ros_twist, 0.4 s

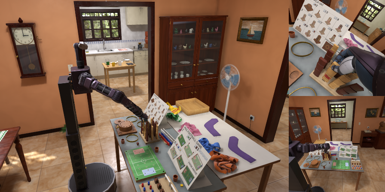R 556 -191 190, -4 25 -97, 99 14 0, 3, tips 15 34 104, 18 52 104, 4 49 102, -9 34 56, -18 33 50. Base. Camera 46 -1751 1127, 30 88 -38, 95 -33 -2

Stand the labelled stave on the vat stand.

twist: {linear: {x: -0.047, y: 0.019, z: 0.088}, angular: {x: 0.01, y: 0.01, z: 0.01}}
gripper: {position: 0.000}
thumb: {thumb_x: 0.000, thumb_y: 0.000, thumb_z: 0.000}
index: {index_x: 0.000, index_y: 0.000, index_z: 0.000}
middle: {middle_x: 0.000, middle_y: 0.000, middle_z: 0.000}
ring: {ring_x: 0.000, ring_y: 0.000, ring_z: 0.000}
little: {little_x: 0.000, little_y: 0.000, little_z: 0.000}
cmd_vel: {linear: {x: 0.000, y: 0.000}, angular: {z: 0.000}}
